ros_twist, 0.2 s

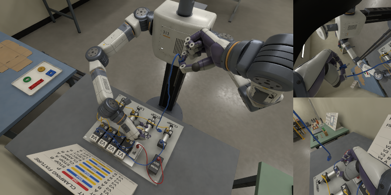R 554 93 194, -54 52 -66, 71 70 -4, 20, tips 15 22 124, 15 71 126, 7 44 74, -10 40 66, -21 40 59. L 484 137 609, 22 -79 -58, 97 26 0, 3, tips 18 -33 106, 18 -56 109, 7 -45 62, -10 -43 56, -22 -42 51. Base. Camera 814 210 897, -51 -26 -82, -50 87 3

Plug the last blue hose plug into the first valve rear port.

right_twist: {linear: {x: 0.014, y: 0.058, z: -0.014}, angular: {x: 0.23, y: 0.23, z: 0.13}}
right_gripper: {position: 0.020}
right_thumb: {thumb_x: 0.000, thumb_y: 0.000, thumb_z: 0.000}
right_index: {index_x: 0.000, index_y: 0.000, index_z: 0.000}
right_middle: {middle_x: 0.000, middle_y: 0.000, middle_z: 0.000}
right_ring: {ring_x: 0.000, ring_y: 0.000, ring_z: 0.000}
right_little: {little_x: 0.000, little_y: 0.000, little_z: 0.000}
left_twist: {linear: {x: 0.000, y: 0.000, z: 0.000}, angular: {x: 0.00, y: 0.00, z: 0.00}}
left_gripper: {position: 0.000}
left_thumb: {thumb_x: 0.000, thumb_y: 0.000, thumb_z: 0.000}
left_index: {index_x: 0.000, index_y: 0.000, index_z: 0.000}
left_middle: {middle_x: 0.000, middle_y: 0.000, middle_z: 0.000}
left_ring: {ring_x: 0.000, ring_y: 0.000, ring_z: 0.000}
left_little: {little_x: 0.000, little_y: 0.000, little_z: 0.000}
cmd_vel: {linear: {x: 0.000, y: 0.000}, angular: {z: 0.00}}
